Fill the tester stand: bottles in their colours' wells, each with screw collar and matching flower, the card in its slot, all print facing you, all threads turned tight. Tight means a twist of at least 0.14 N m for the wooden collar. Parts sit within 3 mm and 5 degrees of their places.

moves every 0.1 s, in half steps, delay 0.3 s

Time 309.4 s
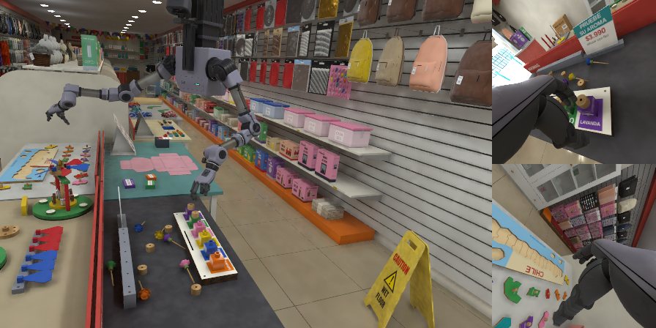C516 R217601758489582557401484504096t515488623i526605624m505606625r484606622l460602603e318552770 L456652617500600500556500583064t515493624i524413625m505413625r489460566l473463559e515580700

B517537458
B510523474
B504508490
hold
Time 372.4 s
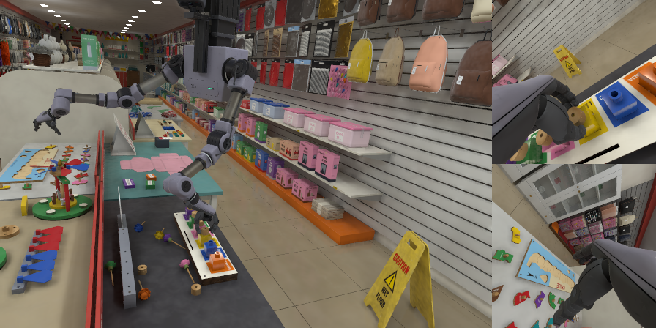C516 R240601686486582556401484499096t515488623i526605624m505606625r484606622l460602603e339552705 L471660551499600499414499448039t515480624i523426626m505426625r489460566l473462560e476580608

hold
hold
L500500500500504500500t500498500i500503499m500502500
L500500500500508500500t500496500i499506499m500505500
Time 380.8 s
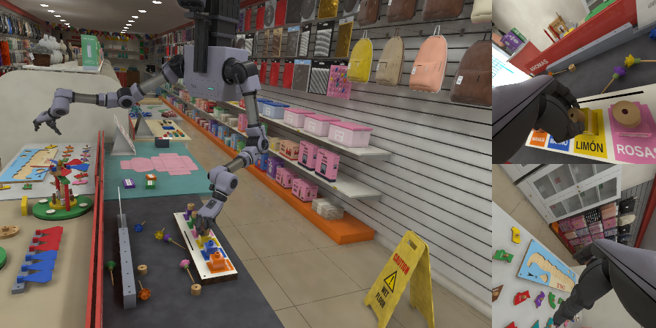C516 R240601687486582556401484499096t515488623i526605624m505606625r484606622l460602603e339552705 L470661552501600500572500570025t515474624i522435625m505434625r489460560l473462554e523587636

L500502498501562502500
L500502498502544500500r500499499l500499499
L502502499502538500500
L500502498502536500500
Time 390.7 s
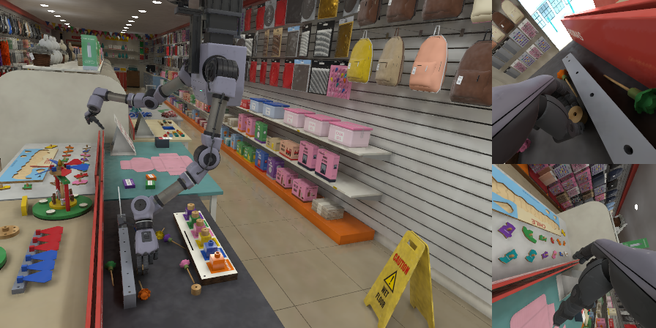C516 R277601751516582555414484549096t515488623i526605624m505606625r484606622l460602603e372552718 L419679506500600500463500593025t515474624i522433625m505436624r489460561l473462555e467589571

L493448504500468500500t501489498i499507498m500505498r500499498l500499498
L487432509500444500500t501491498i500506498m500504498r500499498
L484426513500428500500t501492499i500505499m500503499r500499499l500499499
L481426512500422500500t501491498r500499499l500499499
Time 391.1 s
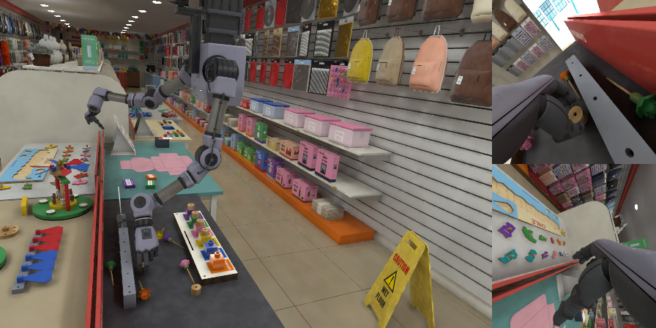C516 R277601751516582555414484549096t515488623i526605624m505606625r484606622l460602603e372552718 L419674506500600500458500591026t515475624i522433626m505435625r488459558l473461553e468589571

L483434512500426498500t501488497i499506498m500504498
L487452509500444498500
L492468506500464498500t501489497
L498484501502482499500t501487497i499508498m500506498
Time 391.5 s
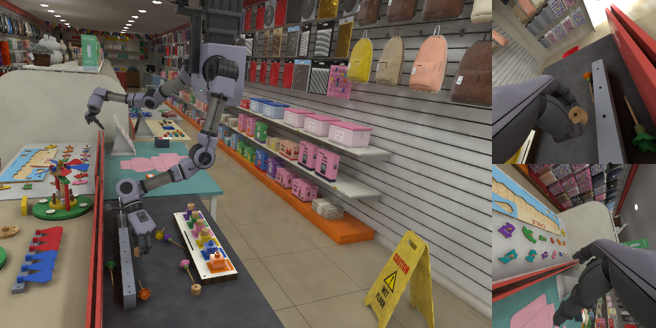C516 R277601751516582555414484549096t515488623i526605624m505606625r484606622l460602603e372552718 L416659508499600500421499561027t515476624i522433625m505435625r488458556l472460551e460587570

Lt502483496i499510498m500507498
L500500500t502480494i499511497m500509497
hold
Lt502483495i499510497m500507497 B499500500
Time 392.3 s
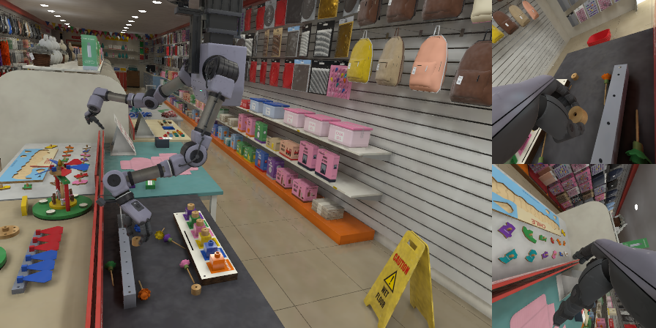C516 R277601751516582555414484549096t515488623i526605624m505606625r484606622l460602603e372552718 L414652510500600500406500535025t515474624i522433625m505436625r488457556l472460551e454585566

Lt501485496i499508498m500505498 B450508500
Lt501486497 B444509501
Lt501487497 B438510501
Lt501488497 B437510500
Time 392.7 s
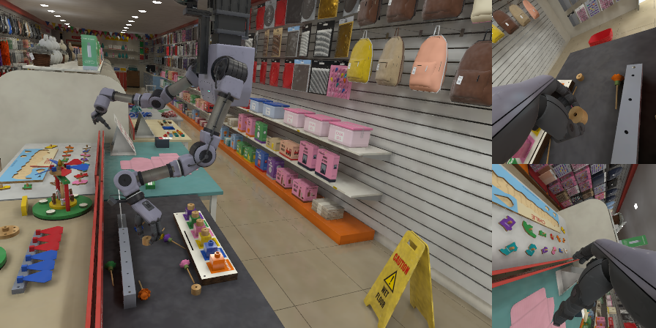C516 R288601754516582555414484549096t515488623i526605624m505606625r484606622l460602603e383552721 L426652512500600500406500535026t515475624i522433625m505436625r488457556l472460551e465585569

Li499508498m500505498 B436511500
B440510500
B445509500
B454507500
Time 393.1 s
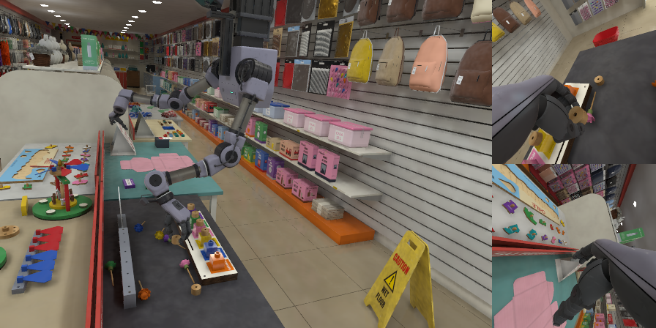C516 R313601760516582555414484548096t515488623i526605624m505606625r484606622l460602603e409552726 L452652518500600500406500535026t515475624i522433625m505436625r488457556l472460551e491585575

B462506500
B473504500
B487502500
hold
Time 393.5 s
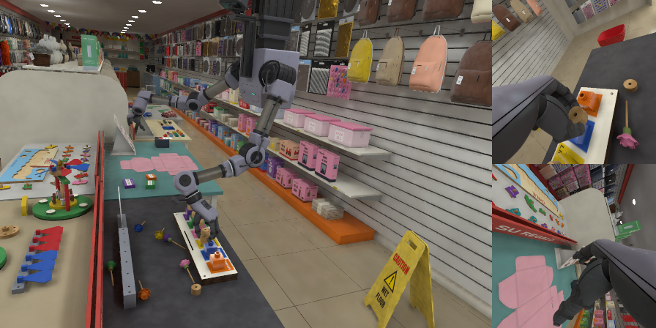C516 R337601765516582555414484548096t515488623i526605624m505606625r484606622l460602603e432552731 L475652523500600500406500535026t515475624i522433625m505436625r488457556l472460551e515585580

hold
hold
hold
hold
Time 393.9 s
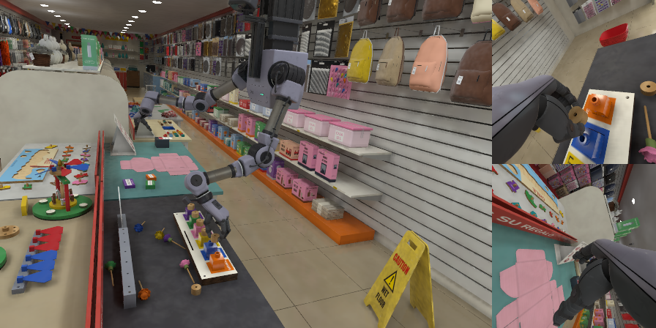C516 R345601767516582555414484548096t515488623i526605624m505606625r484606622l460602603e440552733 L483652525500600500406500535026t515475624i522433625m505436625r488457556l472460551e522585581

hold
L496498507500484500500
L492498516500466500500
L483500525500450500500
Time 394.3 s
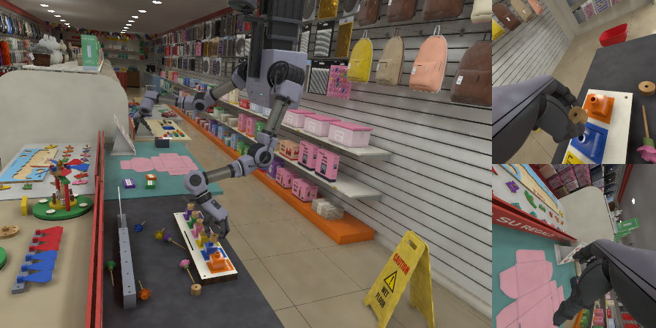C516 R344601766516582555414484548096t515488623i526605624m505606625r484606622l460602603e439552733 L482652525500600500406500535026t515475624i522433625m505436625r488457556l472460551e522585581

L482502531500440500500
L486508523500454500500t502487497
L493512513500472500500
L499510506
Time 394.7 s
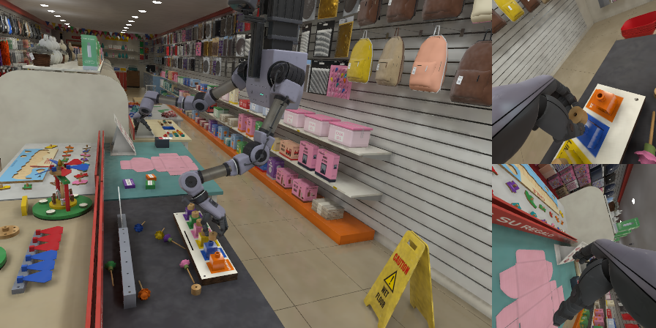C516 R344601766516582555414484548096t515488623i526605624m505606625r484606622l460602603e440552733 L480652529500600500400500507026t515475624i522433625m505436625r488457556l472460551e517583580

L500506500502498500500
hold
hold
hold
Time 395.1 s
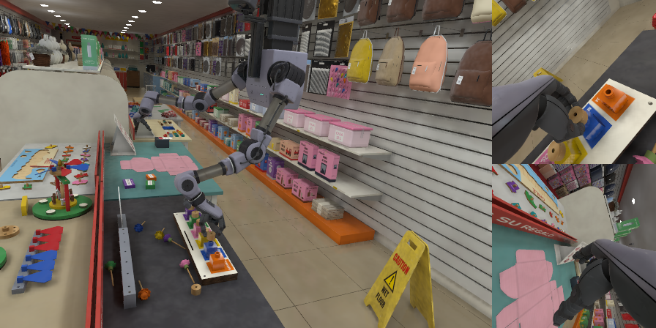C516 R344601766516582555414484548096t515488623i526605624m505606625r484606622l460602603e440552733 L479654532500600500401500489026t515475624i522433625m505436625r488457556l472460551e513581578

hold
hold
hold
L498500500
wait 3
L501506494517500506500
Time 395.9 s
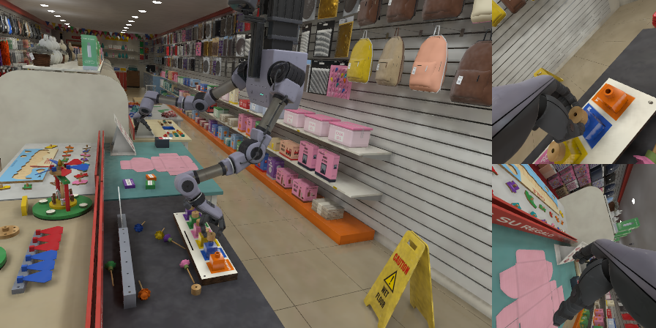C516 R344601766516582555414484548096t515488623i526605624m505606625r484606622l460602603e440552733 L479654531500600500401500489026t515475624i522433625m505436625r488457556l472460551e512581577

L502514490532500512500
L503512486532500512500
L501508494522500510500
L499506504
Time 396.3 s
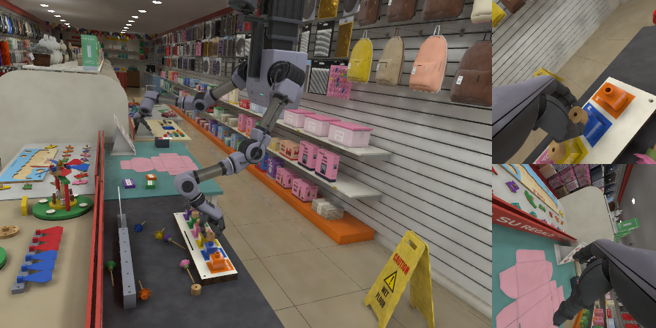C516 R344601767516582556414484548096t515488623i526605624m505606625r484606622l460602603e440552733 L479655532498600505401499489026t515475624i522433625m505436625r488457556l472460551e512580576

L496502507
L496502509492500498500
L496504507481500493500
L498506510476500490500
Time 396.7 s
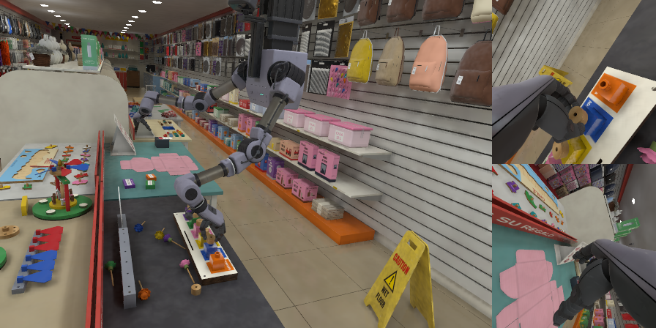C516 R344601766516582555414484548096t515488623i526605624m505606625r484606622l460602603e440552733 L479657531491597522401494488026t515475624i522433625m505436625r488457556l472460551e512578570

L498506508474500489500
L499504506481500493500t500486497m500504499
hold
hold
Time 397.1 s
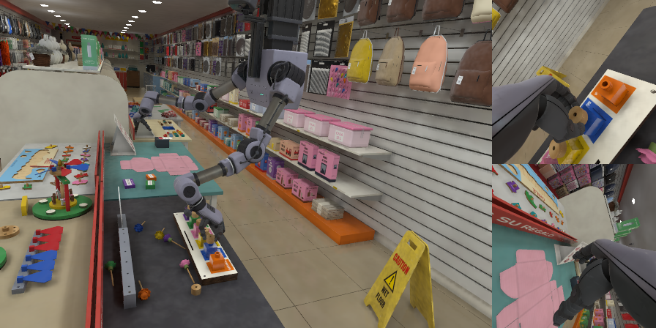C516 R344601766516582555414484548096t515488623i526605624m505606625r484606622l460602603e440552733 L478657532496599511401497489026t515475624i522433625m505436625r488457556l472460551e511579574

hold
L500500500
L500498500498500500500t502487497
L502492500495500497500
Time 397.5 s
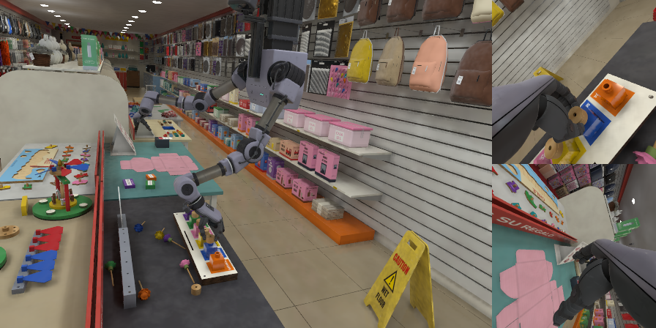C516 R344601766516582555414484548096t515488623i526605624m505606625r484606622l460602603e440552733 L478657532499600503401499489026t514475624i522433625m505436625r488457556l472460551e511580577

L501486502495500497500
L500488502494500499500t501488497
L500492500
L500496500t501489497i500507498
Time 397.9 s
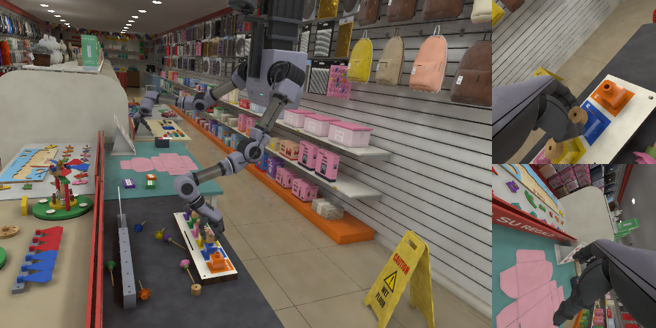C516 R344601766516582555414484548096t515488623i526605624m505606625r484606622l460602603e440552733 L478657532500600501401500489026t515475624i522433625m505435625r488457556l472460551e511580577

hold
Lm500504499
Lt502486497i499508498m500505498
L500500500496500499500t502484496i499509498m500506498
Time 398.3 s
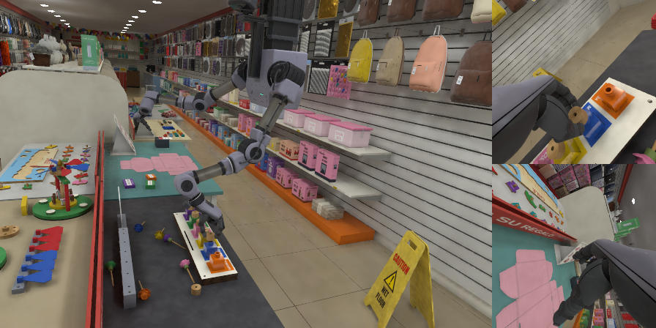C516 R344601766516582555414484548096t515488623i526605624m505606625r484606622l460602603e440552733 L478655532500600498401500489026t515475624i522433625m505435625r488457556l472460551e512581579

L502506509483500504500
L504512516471500507500i499510497
L506514516472500505500
L500510506478500505500t502485496i499509497
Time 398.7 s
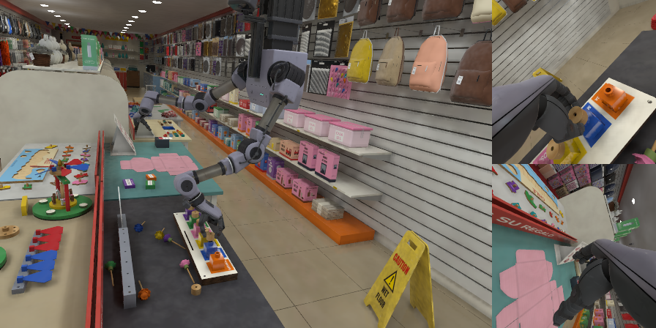C516 R344601766516582555414484548096t515488623i526605624m505606625r484606622l460602603e440552733 L478654532501600497401500489026t515475624i522433625m505436625r488457556l472460551e512581579

L499504498487500503500
L500502492498500500500
L498502491509500498500
L498502491519500499500t502484496i499510498
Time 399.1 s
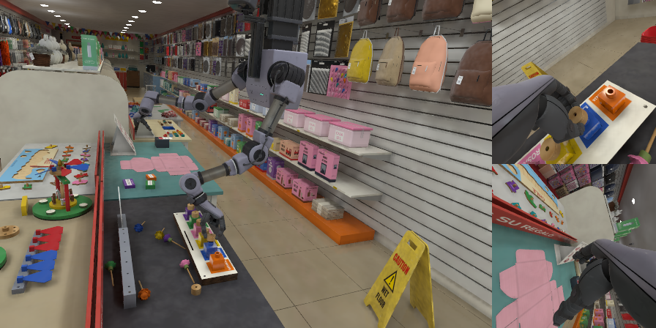C516 R344601766516582555414484548096t515488623i526605624m505606625r484606622l460602603e440552733 L479657534496598479401494490026t515475624i522433625m505436625r488457556l472460551e517584586

L500504492526500496500
L500502492528500495500
L497500495519500499500
Lt502485497
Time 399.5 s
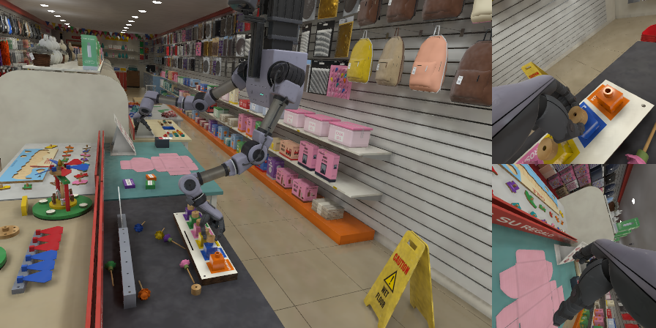C516 R344601766516582555414484548096t515488623i526605624m505606625r484606622l460602603e440552733 L478657533497599483401495489026t515475624i522433625m505436625r488457556l472460551e515583584

Lt502486497i499509497m500505498
Lt502487497
L500500500500502498500t501488497i499508497
L500504500502508499500t501486497i499509498
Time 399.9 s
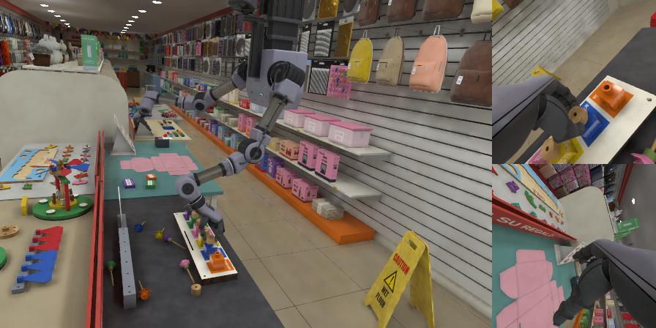C516 R344601766516582555414484548096t515488623i526605624m505606625r484606622l460602603e440552733 L478658532499600497401498489026t515475624i522433626m505436625r488457556l472460551e512581579

L499506498505520497500t501484496
L500506498504556499500t502482495i499510497m500506498
L500504500502594500500t502483496
L503504503500612500500t502484496
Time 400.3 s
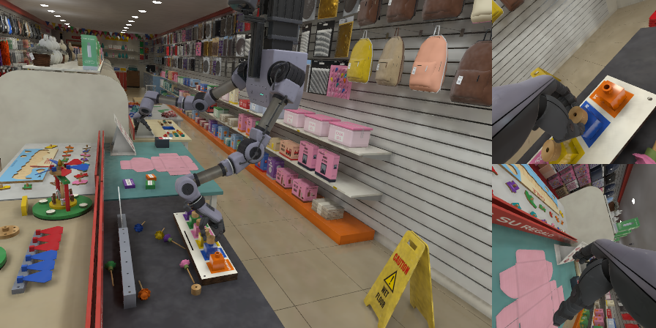C516 R344601766516582555414484548096t515488623i526605624m505606625r484606622l460602603e440552733 L478658532499600498400499492026t515475624i522433625m505436625r488457556l472460551e511581579

L502502500498616500500
L500502500498616501500
L500504500500616502500t502483495i499511497
L502504500500614502500
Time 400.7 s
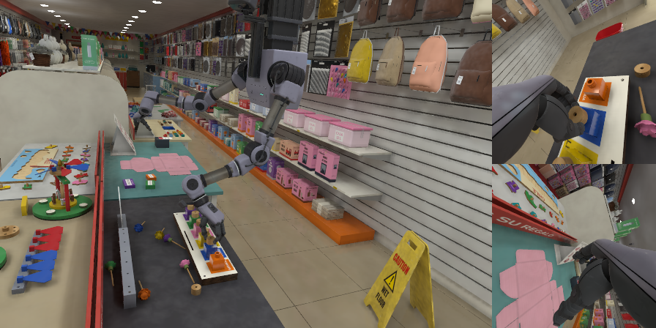C516 R344601766516582555414484548096t515488623i526605624m505606625r484606622l460602603e440552733 L479659532500600501413500549025t515474624i522433625m505436625r488457556l472460551e520586588

L500502500500614502500
L500502500500614502500
L500502500500614502500t502482495i499512497m500507497
L500502500500608502500
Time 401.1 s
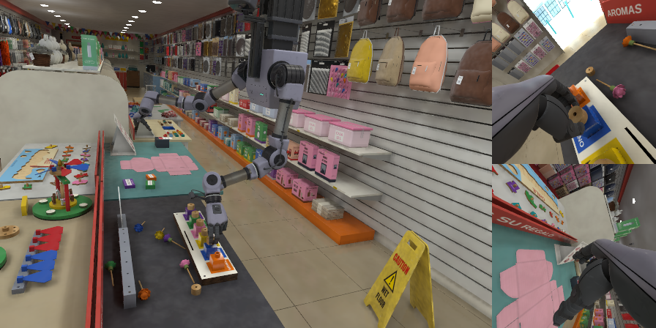C516 R344601766516582555414484548096t515488623i526605624m505606625r484606622l460602603e440552733 L479659532501600501479499598025t515474624i522433625m505436625r488457556l472460551e542590597

L500502500500604502500t502481495
L498502500501598502500m500507498
L500502500501600502500
L500502500502602500500
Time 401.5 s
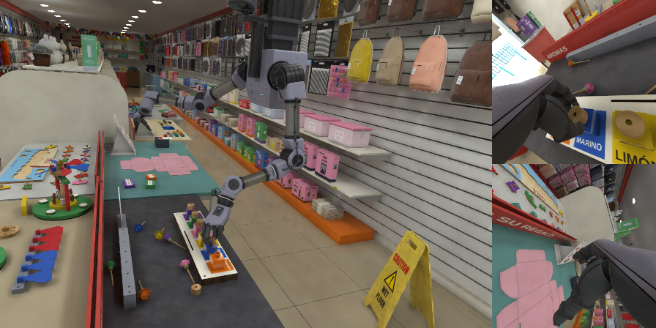C516 R344601766516582555414484548096t515488623i526605624m505606625r484606622l460602603e440552733 L479659532501600500559499581025t515474624i522433625m505436625r488457556l472460551e560589592

L500502500502602500500
L500502500502604500500t501483496i499511497m500506498
L500502500502608499500
L500502500502612499500t501484496
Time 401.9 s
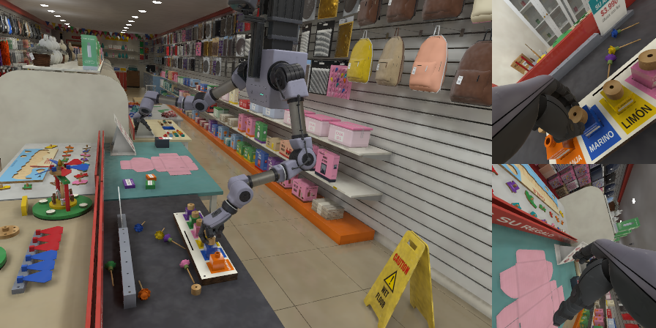C516 R344601766516582555414484548096t515488623i526605624m505606625r484606622l460602603e440552733 L479659531501600499598499519025t515474624i522433625m505436625r488457556l472460551e566585577

L500502500502616499500
L500502500502614499500t501485496
L500502500502616499500i499510497m500505498
L500502500501618496500
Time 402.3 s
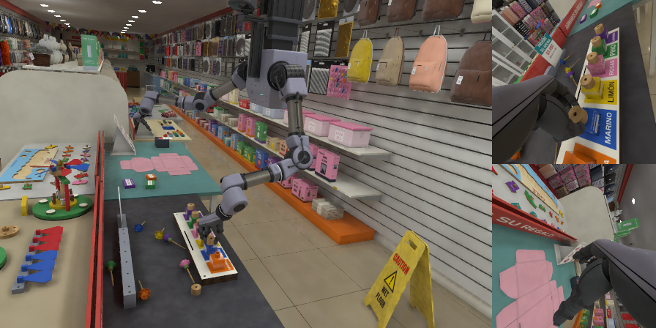C516 R344601766516582555414484548096t515488623i526605624m505606625r484606622l460602603e440552733 L478659532500600498582499443025t515474624i522433625m505436625r488457556l472460551e556581561

L500502500501618496500
L501502502501614496500t500484496i499512497m500507498
L501502502499614498500t500482495i499514497m500508498
L501502502499602498500i499514496m500509497
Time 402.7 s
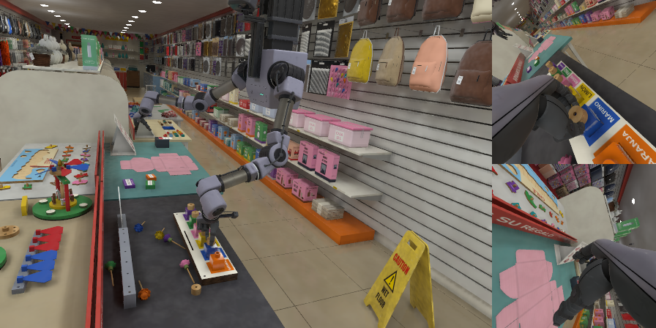C516 R344601766516582556414484548096t515488623i526605624m505606625r484606622l460602603e440552733 L478660532499600499511499401025t516474624i522432625m505436625r488457556l472460551e529578558

L500500500499558496500
Lt502483495i499513496m500508497
L500502500499504498500
Lt502484496i499512497m500507498
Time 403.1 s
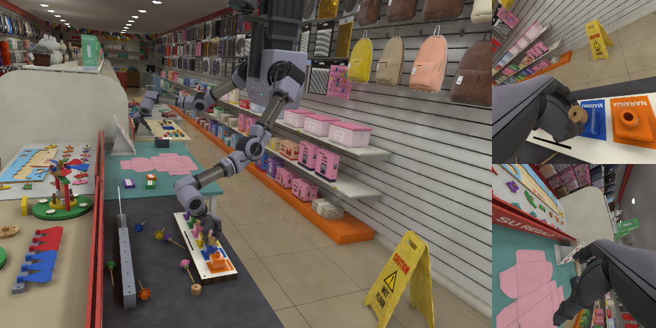C516 R344601766516582556414484548096t515488623i526605624m505606625r484606622l460602603e440552733 L478660532499600501435500424025t515474624i522433625m505436625r488457556l472460551e509574565

L500500500498500500500i499511497
hold
Lt501485496
L500500498498498500500t501490497i500507498m500504498
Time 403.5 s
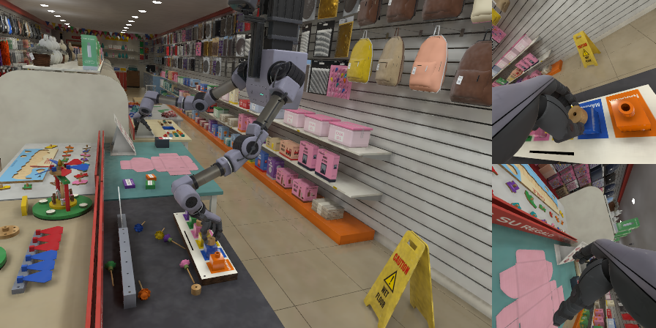C516 R344601766516582555414484548096t515488623i526605624m505606625r484606622l460602603e440552733 L478660532500600501428501430025t515474624i522433625m505436625r488457556l472460551e507573566

L503500497500494500500t500498500i500502500m500501500
L505500495500478500500t500501500i500499500m500499500
L505498497498436500500
L504500499498400500500t501500500i500499500m500499500
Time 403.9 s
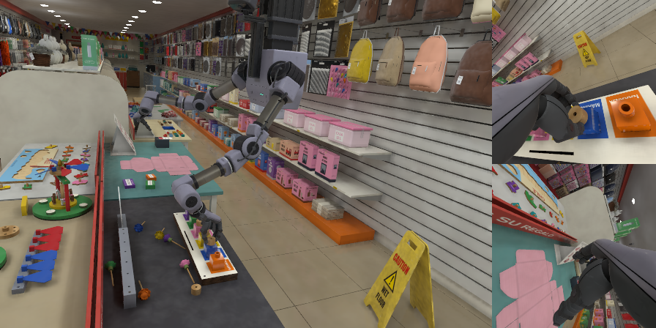C516 R344601766516582555414484548096t515488623i526605624m505606625r484606622l460602603e440552733 L478660532500600500429500430025t515474624i522433625m505436625r488457556l472460551e507574566

L502500499500388500500t501500500i500499500m500499500
L502500500501380502500t501502500i500496500m500497500
L500498502501382502500t501505500i500495500m500493499r500501504l500501503
L501498502501382502500t500504500m500492499r500501505l500501504
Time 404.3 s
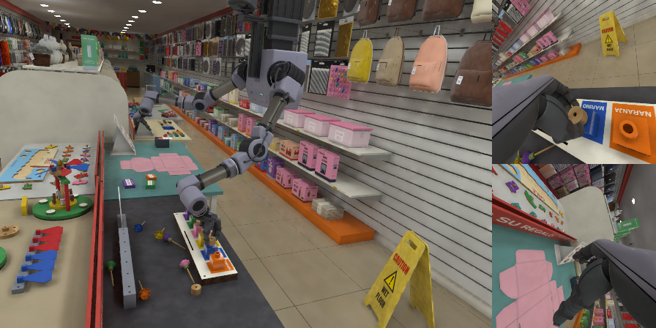C516 R344601766516582555414484548096t515488623i526605624m505606625r484606622l460602603e440552733 L479660532500600499464499407030t514477624i522431625m505433626r488457556l472460551e515576562

L500498502501382502500t500502500m500494499r500501505l500501504
L499500504501382502500t500499500m500499500r500501505l500501505
L497500503501380504500t500499500r500501505l500501504
L500500502499382504500r500501504l500501504
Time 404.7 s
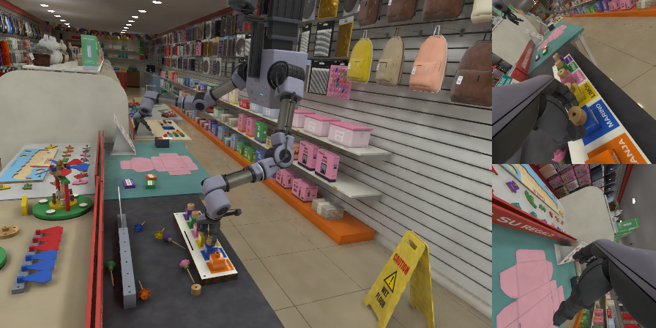C516 R344601766516582555414484548096t515488623i526605624m505606625r484606622l460602603e440552733 L479659532501600499548498412039t515481624i523427625m505427625r488458559l472461553e542580558

L500498502499388504500m500501500r500501503
L498498501499394504500
L496498501500400502500
L496498501498400501500
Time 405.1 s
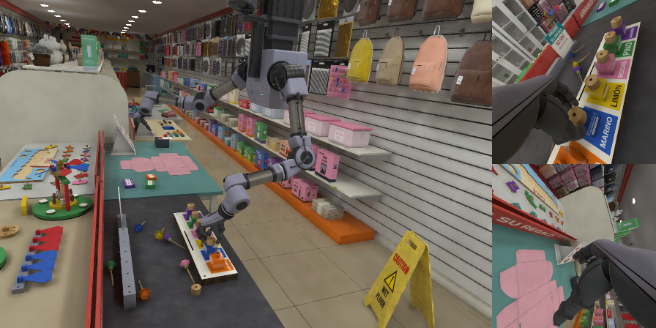C516 R344601766516582555414484548096t515488623i526605624m505606625r484606622l460602603e440552733 L479660532502600500598498479039t515480624i523426625m505426625r489459565l473462558e563582567

L498500501498400501500
L498500501498396500500
L498500500498394500500
L497500497496388499500
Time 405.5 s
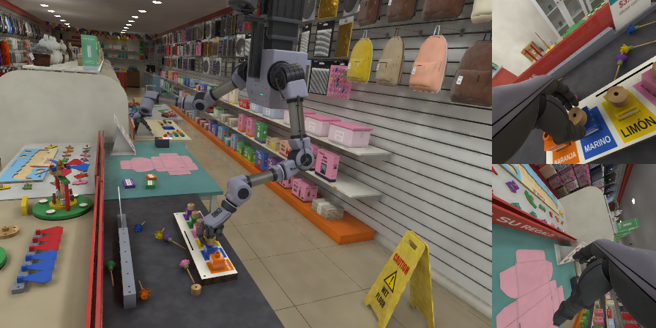C516 R344601766516582555414484548096t515488623i526605624m505606625r484606622l460602603e440552733 L478659532501600501585499552039t515480624i523426625m505426625r489460566l473462559e565587585

L499500498496382499500
L498498500498382500500
L500498498498382500500
L500498498499384498500
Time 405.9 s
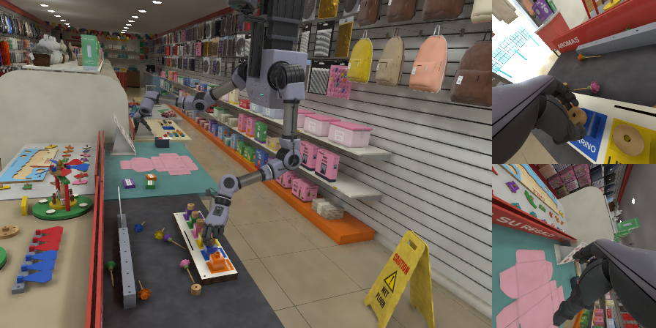C516 R344601766516582555414484548096t515488623i526605624m505606625r484606622l460602603e440552733 L478660532500600501522499598039t515480624i523426625m505426625r489460566l473462559e552590596

L500498500500380498500
L500498500500380498500
L502498499500382498500
L502496499500384498500
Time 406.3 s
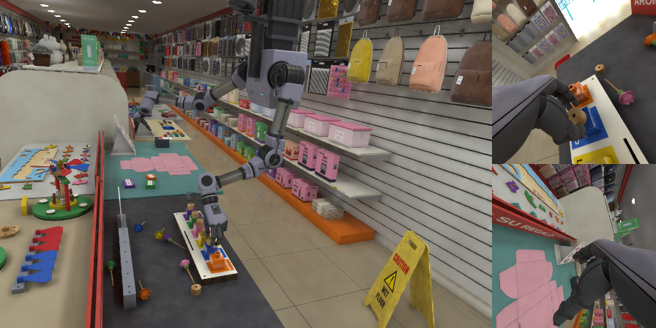C516 R344601766516582556414484548096t515488623i526605624m505606625r484606622l460602603e440552733 L479660531499600500440499580039t515480624i523426625m505426625r489460566l473462559e531589594

L502496500503400497500
L500496500503442497500
hold
hold
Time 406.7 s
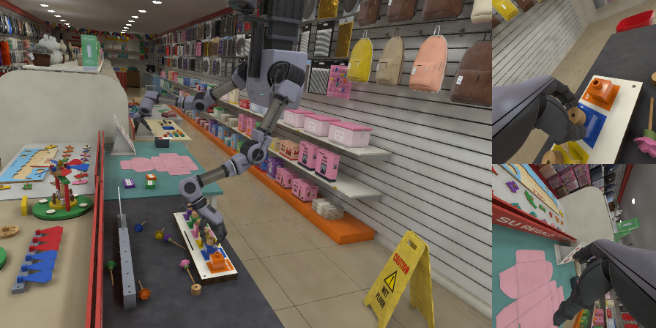C516 R344601766516582555414484548096t515488623i526605624m505606625r484606622l460602603e440552733 L479660531499600499400499506039t515480624i523426625m505426625r489460566l473462559e513581580

hold
L500500498500504500500t500498500i500503500m500502500
L500500500500508500500t500496500i500505500m500505500
L500500502500510500500t500496500
